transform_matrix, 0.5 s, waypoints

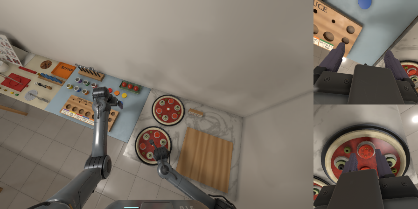R 202 -23 894, 0 0 -100, -76 65 0, 44. L 510 303 1007, 0 0 -100, 0 -100 0, 94. Base. Head 0 68. Camera 217 0 1781, 37 0 -93, 0 -100 0
right matrix: -0.650 -0.760 -0.004 0.202 -0.760 0.650 -0.001 -0.023 0.003 0.002 -1.000 0.894; gripper: 0.044
left matrix: 1.000 0.000 0.000 0.510 0.000 -1.000 0.000 0.303 0.000 0.000 -1.000 1.007; gripper: 0.094
base: 0.000 0.000 0.000
head: 0.000 1.188

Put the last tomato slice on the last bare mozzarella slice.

right matrix: -0.650 -0.760 0.000 0.213 -0.760 0.650 0.001 -0.107 -0.001 0.000 -1.000 0.969; gripper: 0.082
